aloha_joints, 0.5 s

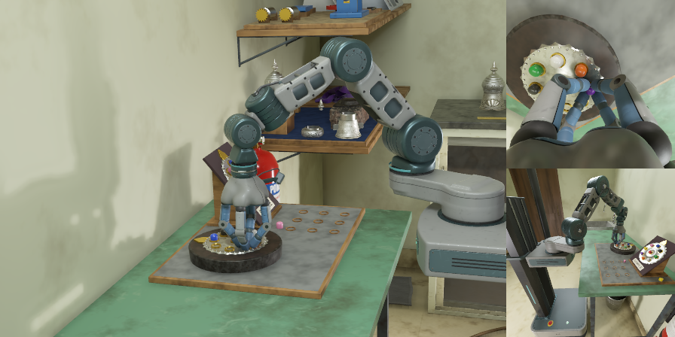R joints 26 -63 33 93 0 54 -59, 551 183 70, 1 1 -100, -10 100 1, 11, tips 0 -15 157, 14 0 157, 0 16 157, -16 0 157. Torso joints 577. Base. Camera 12 1668 688, 32 -91 -27, -95 -32 -5
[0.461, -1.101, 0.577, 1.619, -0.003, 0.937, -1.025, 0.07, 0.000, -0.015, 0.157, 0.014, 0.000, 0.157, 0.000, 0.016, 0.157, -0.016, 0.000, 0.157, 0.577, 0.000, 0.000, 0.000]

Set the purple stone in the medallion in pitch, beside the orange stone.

[0.457, -1.099, 0.586, 1.619, -0.003, 0.935, -1.024, 0.00, 0.000, 0.001, 0.147, -0.011, 0.000, 0.141, 0.000, -0.010, 0.141, 0.008, 0.000, 0.142, 0.576, 0.000, 0.000, 0.000]
